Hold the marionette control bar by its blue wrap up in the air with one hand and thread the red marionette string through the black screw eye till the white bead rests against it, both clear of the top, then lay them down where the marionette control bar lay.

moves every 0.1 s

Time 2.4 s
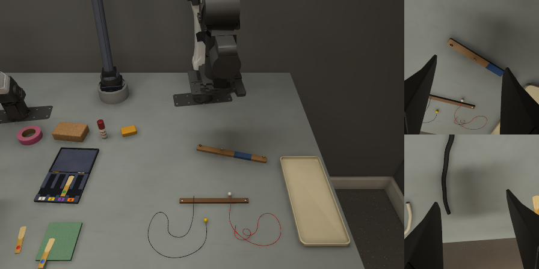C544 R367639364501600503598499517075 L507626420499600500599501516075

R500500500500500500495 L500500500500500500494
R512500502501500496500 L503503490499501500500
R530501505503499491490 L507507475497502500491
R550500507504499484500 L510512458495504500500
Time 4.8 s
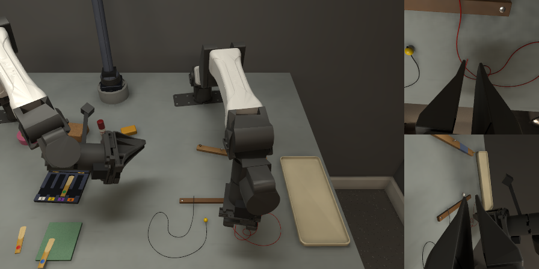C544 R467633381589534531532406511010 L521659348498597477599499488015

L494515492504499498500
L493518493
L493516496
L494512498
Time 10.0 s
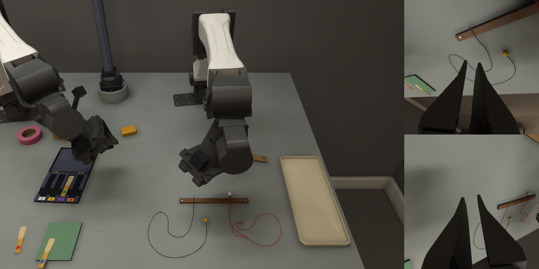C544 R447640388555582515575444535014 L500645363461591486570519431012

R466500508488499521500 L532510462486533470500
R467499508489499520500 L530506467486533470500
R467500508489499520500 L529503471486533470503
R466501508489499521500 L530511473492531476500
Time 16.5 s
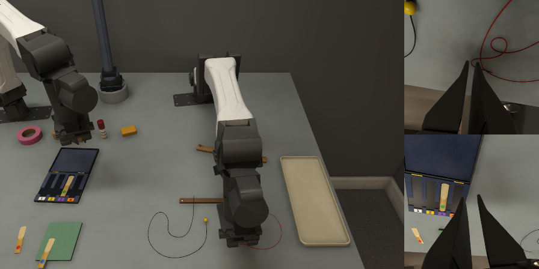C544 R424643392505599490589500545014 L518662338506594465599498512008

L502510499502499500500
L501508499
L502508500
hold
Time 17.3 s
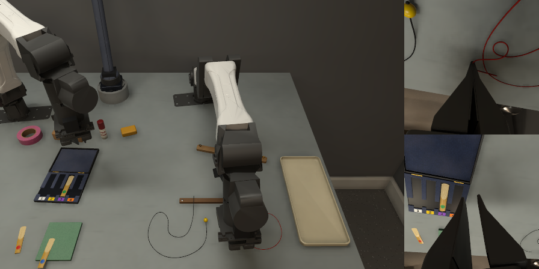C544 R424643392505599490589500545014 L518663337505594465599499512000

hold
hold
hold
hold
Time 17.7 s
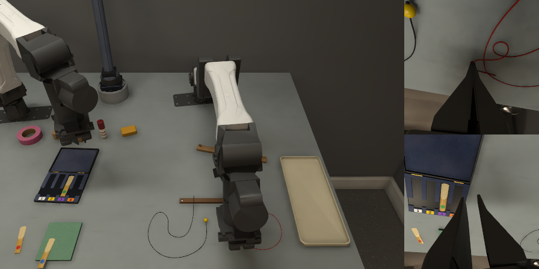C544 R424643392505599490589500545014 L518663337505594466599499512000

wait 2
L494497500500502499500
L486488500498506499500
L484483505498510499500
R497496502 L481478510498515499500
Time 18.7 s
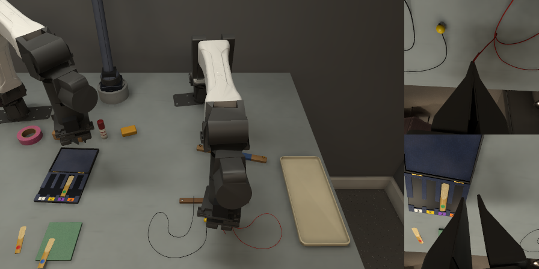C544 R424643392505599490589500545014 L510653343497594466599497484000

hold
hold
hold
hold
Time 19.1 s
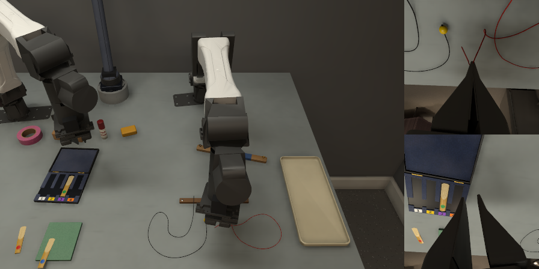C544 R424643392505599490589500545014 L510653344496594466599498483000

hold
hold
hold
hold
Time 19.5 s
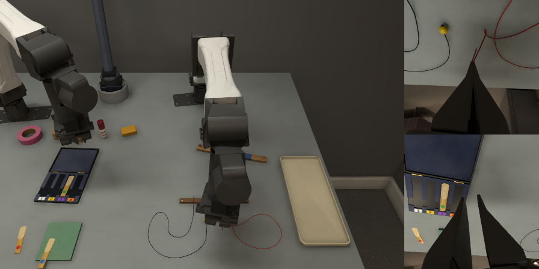C544 R424643392505599490589500545014 L510653344496594466599498483000

hold
hold
hold
hold
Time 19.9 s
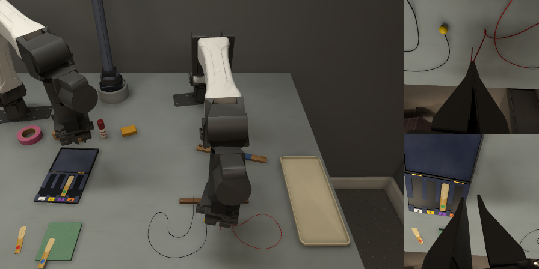C544 R424643392505599490589500545014 L510653344496594466599498483000

hold
hold
hold
hold
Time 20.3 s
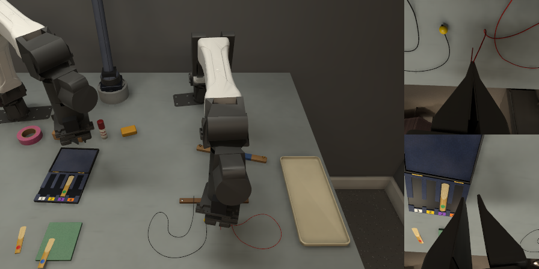C544 R424643392505599490589500545014 L510653344496594466599498483000

hold
R491497500499506500500 L491491511499493500500
R485498499498511499500 L484486522499484501500
R482498500498514499500 L476479534499475502500
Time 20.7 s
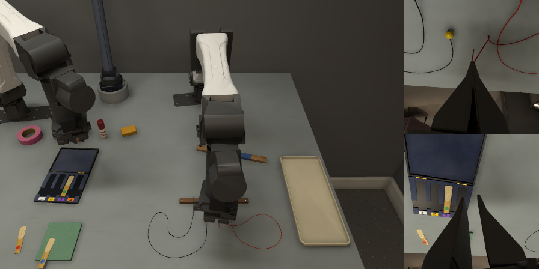C544 R421643393504599490592500540014 L508653348499595468600498492000

R481497499498515499500 L472473538498470502500
R481498500499515499500 L469472544499467502500
R481498501499514499500 L469475547500466501500
R481498501498514499500 L468484548501466501500
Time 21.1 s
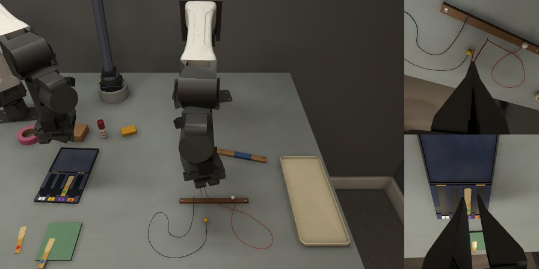C544 R415643393503599489597500523014 L496644363509595469595501531000

R482498501498513499500 L466492550501466502500
R487498501498510499500 L463499552500466502500
L462503551499466501500
L460506550499466501500
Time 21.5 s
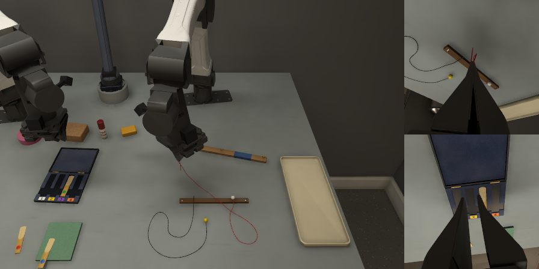C544 R411643394502599488599499511014 L482644381518596477572503569000

L460509549499467501500
L459511550499467502500
L461513549500467502500
L465518543500471501500
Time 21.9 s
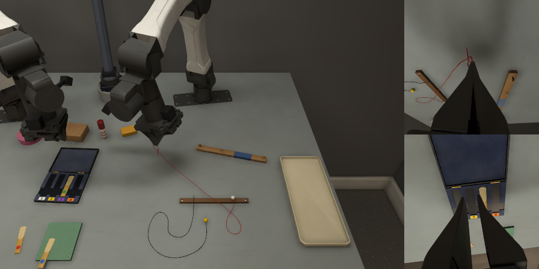C544 R411643394502599488599499511014 L466648398523596486537505593000

L471523533501477501500
L481527519500486501500
L490528505
L495524491500499500500
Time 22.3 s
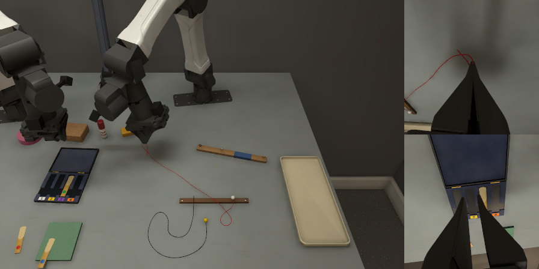C544 R411643394502599488599499511014 L458655405524597490516506599000

L496518482500500500500
L497514478
L497510476
L497506482
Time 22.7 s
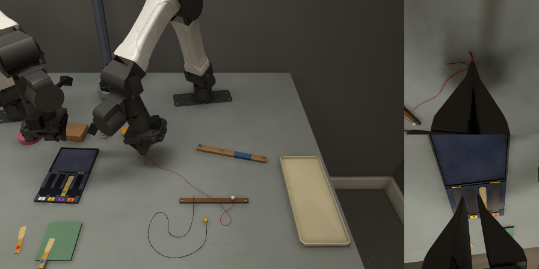C544 R411643394502599488599499511014 L457662399524597491515505599000

L498503490499500500515
hold
hold
hold
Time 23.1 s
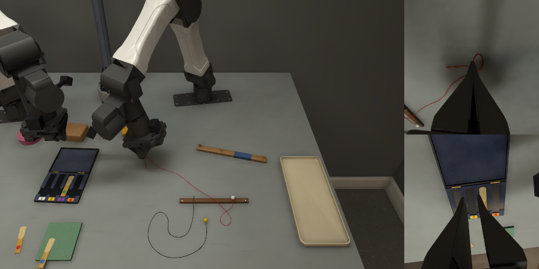C544 R411643394502599488599499511014 L456663398524597491515506599000

hold
hold
L500498496499501500503
L503486497
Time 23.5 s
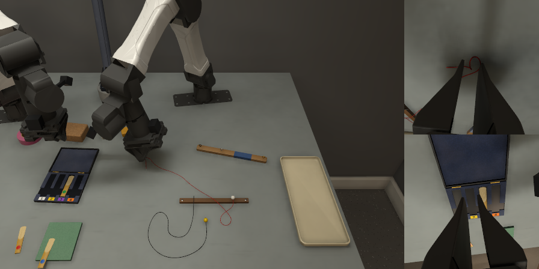C544 R411643394502599488599499511014 L457663398524597491515506599018

L507472498499500501506
L516461499499500503500
R501499498 L527458499499500505505
R513502499499502500500 L545469500500501510500
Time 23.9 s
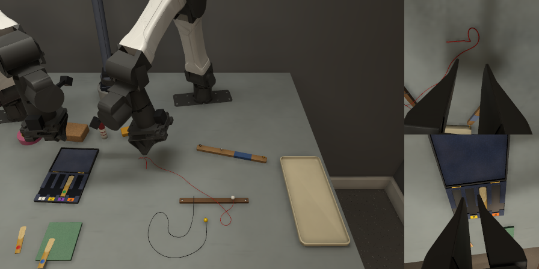C544 R411643394502599488599499511014 L462653398523597492516505599029

R528506499499503500500 L562482502502502514505
R543509502499505500500 L575491508505502517500
R550511506500506501500 L577493511507503518505
R553512508500507501500 L575492508506503518500
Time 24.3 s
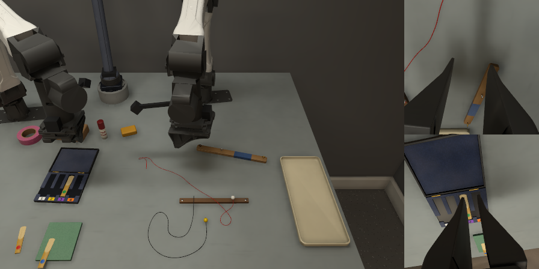C544 R423645395501599488600499506014 L488648399504600496517504598039

R554513507500507501500 L573492505505502518500
R554513507500508501500 L568496503504502517500
R554513507499508501500 L563503502504502516500
R550515508499507502500 L556513503504501514500
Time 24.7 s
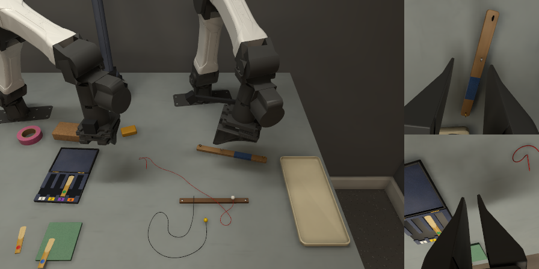C544 R443649398501599488600499496014 L514647401483599501520503598039

R544518508500505502500 L549520503504501511503
R537523506500503501500 L539523503503501509500
R531525503499502500500 L530521502503501507500
R519519502499501500500 L517513502502501506500
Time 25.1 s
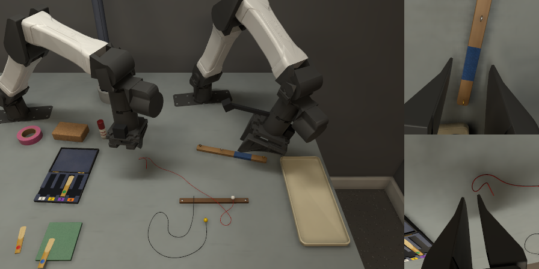C544 R457654400500599487600499491014 L529654402474596504521502598042

R510511500
hold
hold
R506504498499479499500 L495508502501500501497
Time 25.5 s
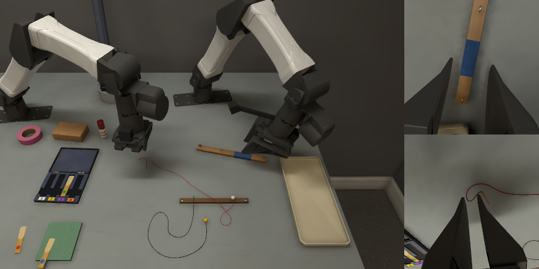C544 R459657401500599487600499491014 L531656402471596505522501598042

R508504496499459499500 L491516504501500501496
R508503495499446498500 L490521504
R507503496498443498500 L489519502
R507503497498443499500 L491515499
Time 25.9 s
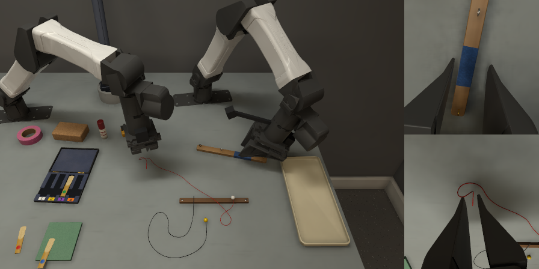C544 R461657399507599488592498540014 L529661403471596506522500598038

R507503498498443499500 L493514500501500502497
R507503498498444499500 L495512500501500502500
R505504499499443499500 L496512500
R504504499499443499500 L497511500
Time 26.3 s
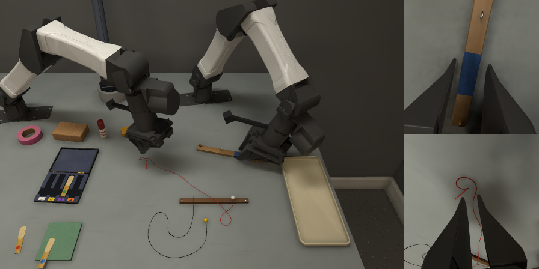C544 R462657398515599493542500591014 L528665403471595506523501597035

R502504500500443500500 L496510500
R502505501500444501500 L496509500
R501504501500443502500
R502504501500444502500
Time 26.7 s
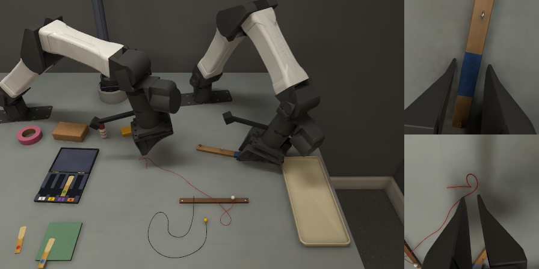C544 R462657397515599505463501593014 L528665403471595506523501597035

R501502501500443501500
R502500502499444501500
R501498501499444500500
R499496499499449501500
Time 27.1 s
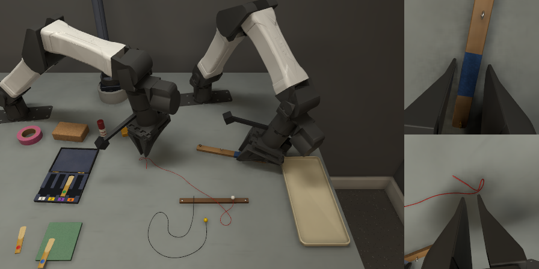C544 R463658396508599511411502545014 L528665403471595506523501597035

R498495496498456501500
R498493497498468500500
R497494497499478500500
R497493497
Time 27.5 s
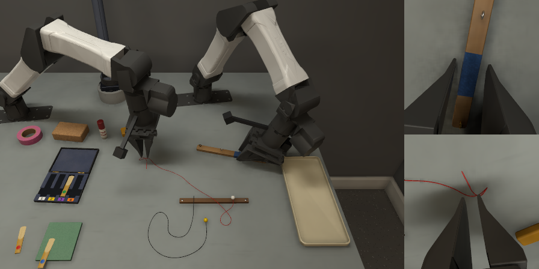C544 R463658395501599512400501503014 L528665403471595506522501597035

R497493496499496500500
hold
hold
R502504499501500499497
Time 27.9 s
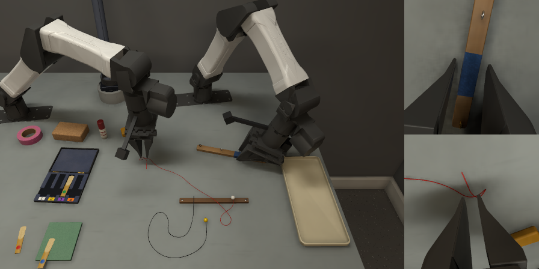C544 R462658395500599512400500497014 L528665403471595506522501597035

R505514500502500500500
R504519501503500500500
R502521500503500501500
R501519501502500502500
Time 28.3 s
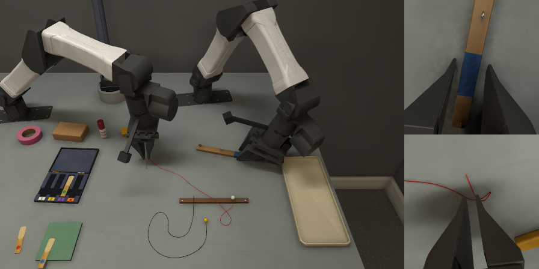C544 R464661395502599514400502497011 L528665403471595506522501597035

R499520501502500503500
R498518501502500503500
R499514501502500502500
hold
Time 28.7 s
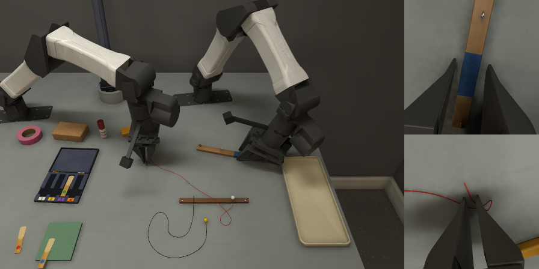C544 R464665396499599515400500497011 L528665403471595506522501597035

R499511501
hold
hold
R499511501502500502489 L496509500501500501465
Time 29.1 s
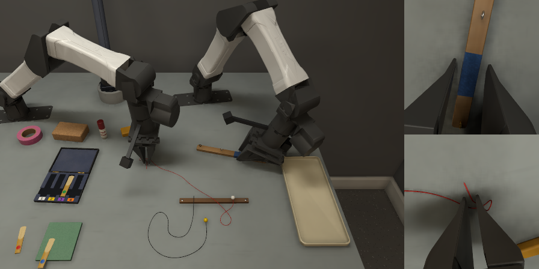C544 R464665396499599515400500497011 L528665403471595506522501597035

hold
R498511501 L497509503
hold
hold
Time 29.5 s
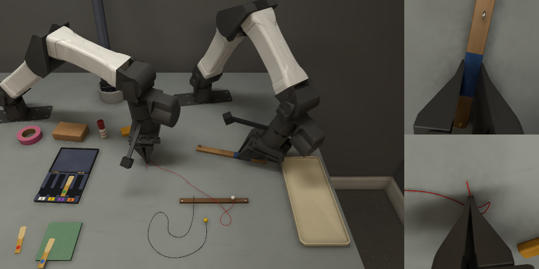C544 R464665395499599515400500497000 L528665402471595505522502597017

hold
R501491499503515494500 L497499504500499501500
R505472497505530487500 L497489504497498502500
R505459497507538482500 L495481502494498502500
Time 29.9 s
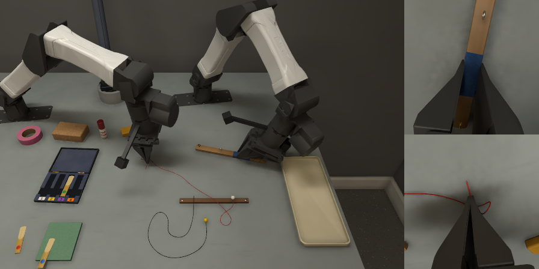C544 R464663395507598517401505514000 L528665403469595504521503598017

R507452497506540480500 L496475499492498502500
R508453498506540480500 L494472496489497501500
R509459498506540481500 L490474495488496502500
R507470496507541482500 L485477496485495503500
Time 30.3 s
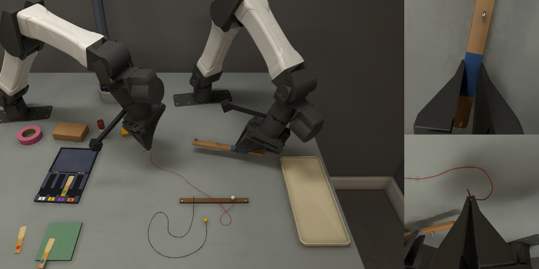C544 R467650394534593514420521556002 L526657402468595494519512597017

R504480495507542482500 L481480495483495503500
R504485498507542482500 L476482495481495504500
R505485500507541482500 L474484494480496504500
R506483498506542481500 L474486494480496504500
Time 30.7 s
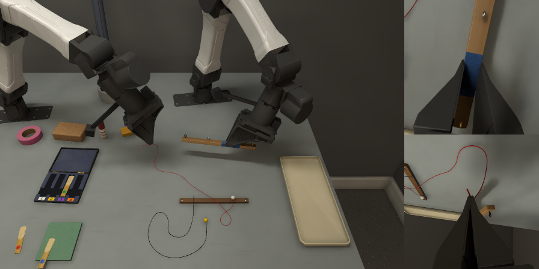C544 R469644393559581495473526593000 L518650400465589471512536593017

R506483498506541481500 L476489494481496503500
R506484499506542481500 L477492495481495503500
R505485498507542481500 L478495495481495503500
R504485498507542481500 L480495494482496503500
